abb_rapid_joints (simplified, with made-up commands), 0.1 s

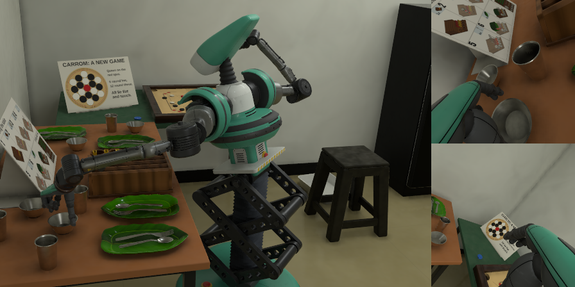R joints 136 116 -63 139 104 -72 20, 366 -335 355, 46 8 -88, 87 15 47, 96, tips 15 -12 123, 21 106 124, 4 106 125, -13 107 122, -28 104 102. L joints 95 118 -92 68 135 -68 -75, 261 721 59, 0 0 -100, -97 26 0, 96, tips 15 12 123, 23 -106 124, 6 -106 125, -10 -40 66, -21 -39 60. Torso joints 136. Base. Camera -770 1625 816, 46 -81 -36, -86 -50 4
T_ROB_R: MoveAbsJ [135.7,115.8,-62.7,139.3,104.1,-72.4,19.9], v10, fine, tool0;
T_ROB_R: g_MoveTo 96.0;
T_ROB_R: Set_thumb [15.0,-12.1,123.1];
T_ROB_R: Set_index [21.1,105.7,124.2];
T_ROB_R: Set_middle [4.0,106.3,125.3];
T_ROB_R: Set_ring [-12.5,106.7,121.6];
T_ROB_R: Set_little [-28.1,104.4,102.2];
T_ROB_L: MoveAbsJ [95.3,117.9,-92.1,68.3,134.8,-68.2,-75.0], v10, fine, tool0;
T_ROB_L: g_MoveTo 96.0;
T_ROB_L: Set_thumb [15.1,12.3,123.0];
T_ROB_L: Set_index [23.2,-105.6,124.3];
T_ROB_L: Set_middle [6.0,-106.2,125.3];
T_ROB_L: Set_ring [-10.4,-40.3,66.3];
T_ROB_L: Set_little [-21.1,-38.9,59.8];
Set_torso [136.3];
Set_base [0.0,0.0,0.0];

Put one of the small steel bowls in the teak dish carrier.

T_ROB_R: Set_thumb [14.9,-12.0,123.1];
T_ROB_R: Set_index [21.1,105.6,124.3];
T_ROB_L: MoveAbsJ [96.3,117.5,-95.0,68.3,135.7,-66.4,-76.3], v150, fine, tool0;
T_ROB_L: Set_thumb [15.1,12.0,123.1];
T_ROB_L: Set_index [23.1,-105.7,124.2];
T_ROB_L: Set_ring [-10.3,-40.3,66.6];
T_ROB_L: Set_little [-20.6,-38.9,59.6];
Set_base [0.0,0.1,0.0];
